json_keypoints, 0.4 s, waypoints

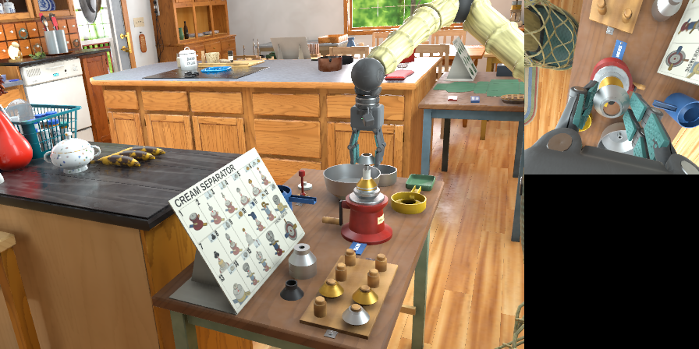R 588 -51 238, 1 0 -100, 100 4 1, 54. Base. Camera 206 1205 668, 47 -82 -34, -88 -48 -7
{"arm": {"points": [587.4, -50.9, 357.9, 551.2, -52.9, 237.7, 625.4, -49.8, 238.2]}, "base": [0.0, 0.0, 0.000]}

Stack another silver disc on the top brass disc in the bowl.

{"arm": {"points": [586.9, -52.0, 315.5, 552.5, -53.9, 195.3, 623.0, -51.0, 195.8]}}
